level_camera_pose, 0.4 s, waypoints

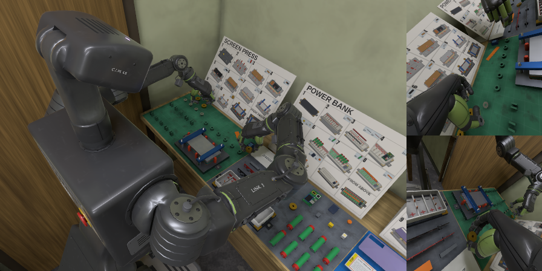R 187 795 704, 0 100 0, -94 0 34, 18, tips 15 30 124, 24 63 125, 6 64 125, -9 41 58, -21 40 53. L 6 798 972, -1 100 0, -99 -1 11, 16, tips 17 -24 106, 17 -68 107, 6 -44 74, -10 -40 66, -21 -39 60. Base. Camera 862, 1 72 70, 100 -1 0
R547699426500600500406500534018t500500500i500500500m500500500r500500500l500500500 L502700493499600500401499511016t500500500i500500500m500500500r500500500l500500500 B500500500

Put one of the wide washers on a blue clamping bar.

R545688422502600504422499562003t501510497i499495499m500495498r499501499l500501498 L502705493499600500401499511015t500499500m499500500r500500501l500500499
